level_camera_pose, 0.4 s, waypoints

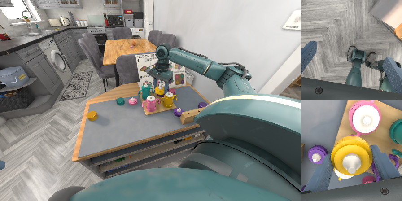R 56 341 492, -1 100 -1, -77 0 64, 61. L -460 314 49, 0 100 -1, 71 1 70, 110. Base. Head -38 41. Camera 513, 0 66 75, 100 0 0
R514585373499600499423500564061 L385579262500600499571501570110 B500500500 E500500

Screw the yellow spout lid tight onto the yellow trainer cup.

R526587378500600500401500488048 L385579262500600499572501570110 E501500
